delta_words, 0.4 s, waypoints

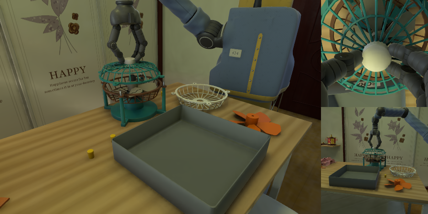R -123 152 771, 0 100 0, 82 0 57, 34, tips 0 -28 176, 15 29 178, -15 29 178. Base. Camera 384, 0 43 90, 100 1 0

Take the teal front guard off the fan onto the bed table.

R left 68 up 10 near 59 cw 28 close 15t500520493i500484495m500485496 B500500500
